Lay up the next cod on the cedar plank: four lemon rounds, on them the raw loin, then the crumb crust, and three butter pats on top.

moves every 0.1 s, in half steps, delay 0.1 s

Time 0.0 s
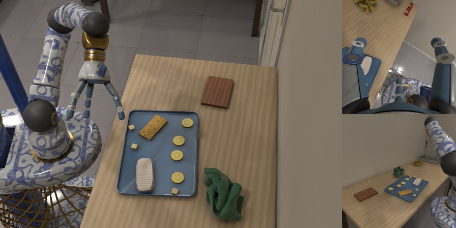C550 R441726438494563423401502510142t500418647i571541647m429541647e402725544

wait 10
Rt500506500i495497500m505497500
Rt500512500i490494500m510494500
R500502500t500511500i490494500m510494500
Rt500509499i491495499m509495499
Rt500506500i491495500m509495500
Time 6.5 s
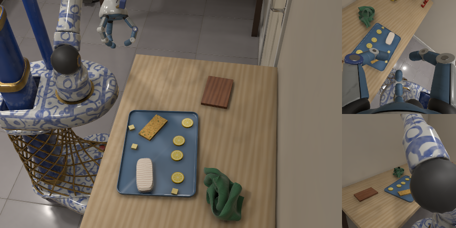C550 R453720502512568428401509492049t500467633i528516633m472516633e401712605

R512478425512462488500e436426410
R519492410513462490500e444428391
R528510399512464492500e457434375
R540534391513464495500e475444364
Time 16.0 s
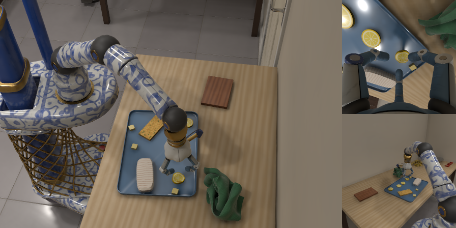C550 R500802442503600498510498401047t500468633i527516633m473516633e445724503

R496512474503512503500
R497550481503512503500
R499556491503508503500
R499542497502504501500
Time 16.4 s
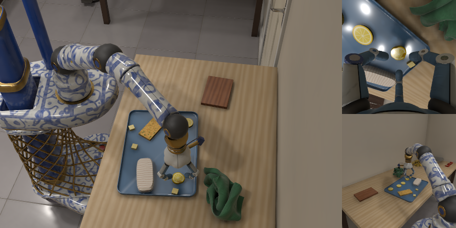C550 R500809438500600500503500400048t500467633i527516633m472516633e447730499

R498522499
hold
hold
R499504502500488500500
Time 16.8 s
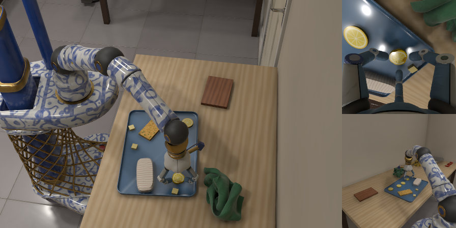C550 R499811438500600500502500400048t500467633i527516633m472516633e447731498

R499512502500480500500
R499516502498484499500
R500518500
R502516501500498500500
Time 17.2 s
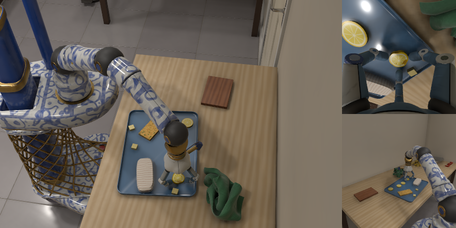C550 R499814439500600500512499401048t500468633i527516633m472516633e447731498

R500514500
R500508500
hold
Ri501500500
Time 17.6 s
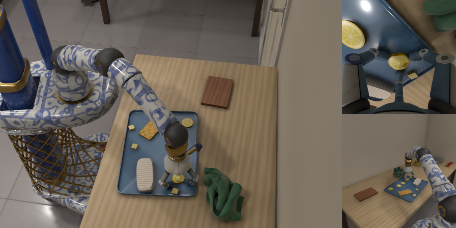C550 R499816438500600500512500401048t500468633i528516633m473516632e447732498

Rm499500500
Rt500503500i498499500m502498500
Rt500505500i496498500m504497500
Rt500504500
Ri496497500m504498500
Rt500505500i496497500m504498500
Rt500501500i499500500m501500500
Rt500506497i493496496m507496496
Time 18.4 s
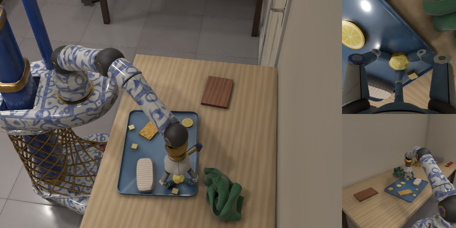C550 R499816439500600500512500401039t500473633i524514633m476514633e447732498

R500504500t500511495i486492492m514492492
Rt500514492i482490488m518490488
Rt500513494i484491490m516491490
Rm514492492
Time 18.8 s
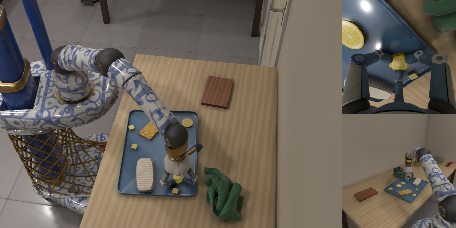C550 R499816438500600500512500401026t500478630i518510628m482510628e447732498

Ri487493494
Rt500509496i489494496m511494496
Rt500507497i492496498m508495498
Rt500505498i495497499m505497499
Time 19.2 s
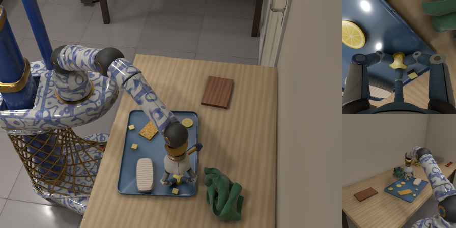C550 R499816438500600500512500401023t500479631i517510629m484510629e447731498

Rt500504499i496498500m504498500
R500506500t500503499i497498500m503498499
R500502500t500499500i500500501m499500500
R500498500t500494500i506503501m494503501
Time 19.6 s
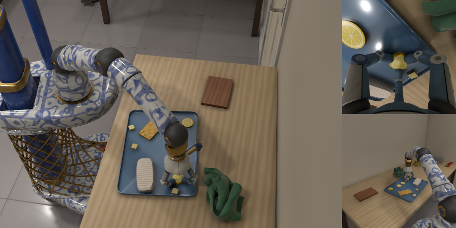C550 R499815439500600500512500401029t500477632i519511632m481511632e447731498

Rt500491500i508505501m492505501
R500500500500508500500t500492501i508504501m493505501
R500500500500528500500t500495500i505503500m495503500
R500498500500550500500t500499500i502501500m498501500
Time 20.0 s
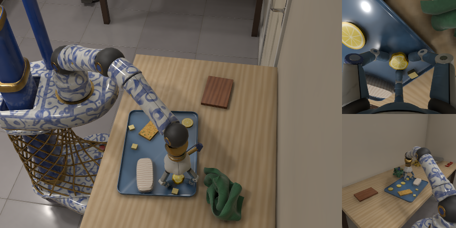C550 R499816438500600500504500400048t500468633i528516633m473516633e448732498

R500498500500570500500
R500500500500580500500
R500500500500586500500
R500500500500576500500
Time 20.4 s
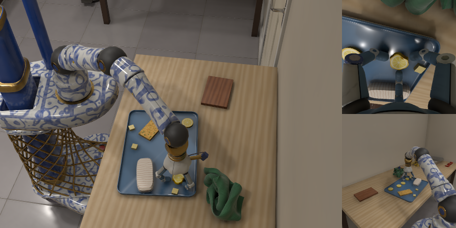C550 R499815438500600500451500413048t500468632i528516633m472516632e450732500

R499500502500546500500
hold
hold
hold
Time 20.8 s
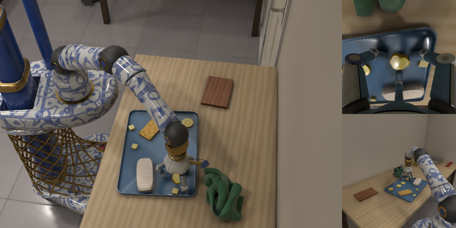C550 R499815439500600500434500425048t500468632i528516633m472516632e451732501

Rt500503500i496498500m504498500
Rt500509500i491495500m508495500
Rt500501500i499499499m501499499
Rt500501499i498499499m502499499
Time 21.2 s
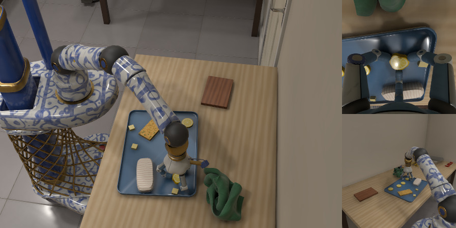C550 R499815439500600500434500425038t500473633i523513633m476513633e451732501

Rt500504500i497498500m503498500
hold
Ri496498500m504498500
R500502500t500504500i496498500m504498500
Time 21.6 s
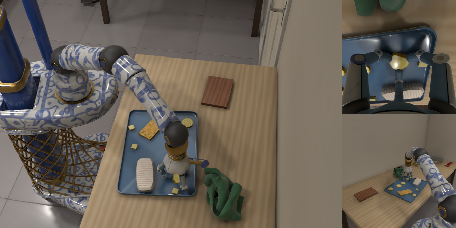C550 R499815439500600500434500425034t500476633i522513633m478513633e451732501

Rt500500499i498499499m502499499
Rt500500499i497498499m502499499
hold
hold
hold
R500504500
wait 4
R500498500
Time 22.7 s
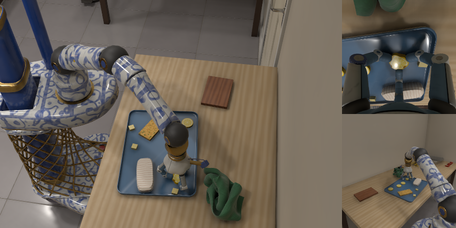C550 R499816439500600500434500425034t500475633i522512633m478513633e451732501

R500494500
R500492500
R500488500
R501482503i498499499
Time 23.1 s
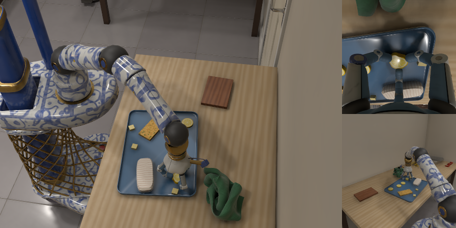C550 R499814439500600500434500425033t500475633i520512633m479512633e450732501

R504476510
R509470525499498497500t500502499
R514468543497496497500
R521470563492492492500
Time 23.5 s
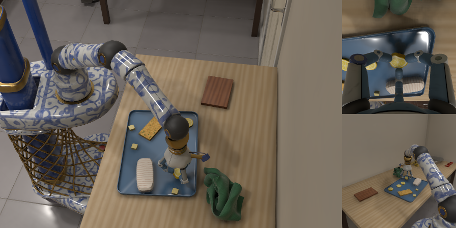C550 R501808444501600499435500424032t500476632i520512633m479512632e450726505

R527474581489488489500t500501500m502499499
R530476593488482486500
R532480598490478487500
R534486599491474490500i499499499
